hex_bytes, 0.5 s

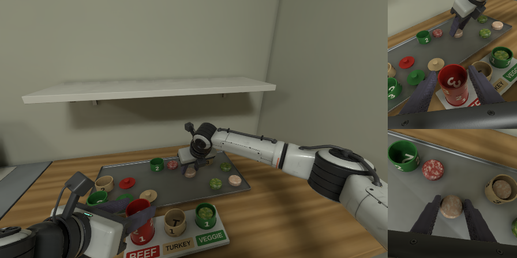R -17 435 559, -20 85 49, 92 0 39, 48. L -141 349 296, 26 57 78, 95 0 -32, 67. Base. Camera 466, 0 41 91, 100 0 0

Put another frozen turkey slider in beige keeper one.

804809801800800800A948AA7FB79C80080080078E800800800
